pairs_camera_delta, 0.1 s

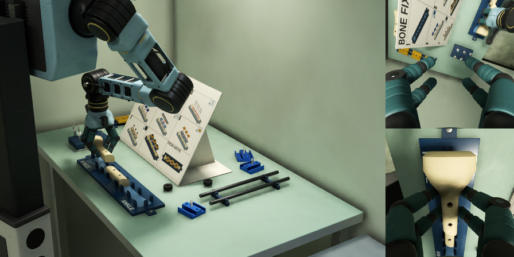R -282 66 1798, 0 93 37, 85 -20 49, 24, tips 19 -20 130, 19 20 130, -19 18 130, -19 -18 130. L -232 -316 1849, 1 93 37, -64 29 -71, 42, tips 19 29 131, 19 -29 131, -19 -29 131, -19 28 131. Base. Camera 795, 0 -93 -37

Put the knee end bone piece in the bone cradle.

R: position x=-1 y=+3 z=+1 rotation rx=-0.1 ry=+0.5 rz=-0.6 grip=-15 thumb thumb_x=+0 thumb_y=+20 thumb_z=-8 index index_x=-1 index_y=-35 index_z=-20 middle middle_x=-1 middle_y=-31 middle_z=-17 ring ring_x=-1 ring_y=+30 ring_z=-16 | L: position x=+0 y=+0 z=+0 rotation rx=+0.0 ry=+0.0 rz=+0.1 grip=-1 index index_x=+0 index_y=+0 index_z=+0 middle middle_x=+0 middle_y=+1 middle_z=-1 ring ring_x=+0 ring_y=+0 ring_z=+0 | base forward=+0 left=+0 turn_left=+0.0
